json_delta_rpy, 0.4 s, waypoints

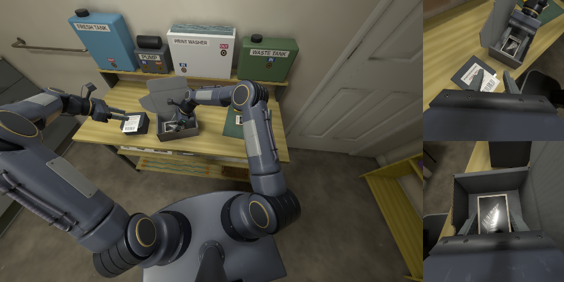R 586 91 41, 0 60 -80, 100 1 0, 70. L 584 298 173, 27 -62 -74, -90 -43 4, 44. Base. Camera 42 -13 673, 53 -11 -84, -21 -98 0

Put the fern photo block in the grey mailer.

{"right": {"position": {"x": 0.1, "y": 0.5, "z": -19.4}, "grip": 0.76}, "left": {"position": {"x": -0.2, "y": 0.0, "z": 0.0}}, "base": {"forward": 0.0, "left": -0.2, "turn_left": 0.0}}
